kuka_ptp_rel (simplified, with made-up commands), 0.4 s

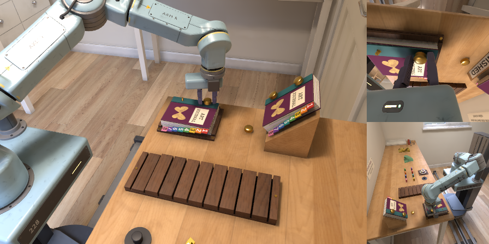R joints -75 67 -61 80 -97 -81 -78, 495 428 58, 0 1 -100, 95 30 0, 31. Torso joints 494. Base. Camera 653 -278 611, -26 70 -66, 95 29 -6

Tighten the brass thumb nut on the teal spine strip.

PTP_REL {A1 3.27, A2 -5.48, A3 11.56, A4 -0.09, A5 -13.51, A6 8.59, A7 -40.73}
